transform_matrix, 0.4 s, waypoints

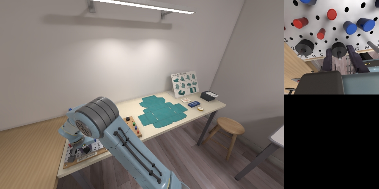R 476 337 21, 0 0 -100, 0 -100 0, 37. Camera 22 147 610, 79 -36 -50, -42 -91 0
matrix: 1.000 0.001 0.002 0.476 0.001 -1.000 -0.003 0.337 0.002 0.003 -1.000 0.021; gripper: 0.037

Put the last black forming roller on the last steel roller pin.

matrix: 1.000 0.001 0.002 0.476 0.001 -1.000 -0.004 0.339 0.002 0.004 -1.000 0.028; gripper: 0.048
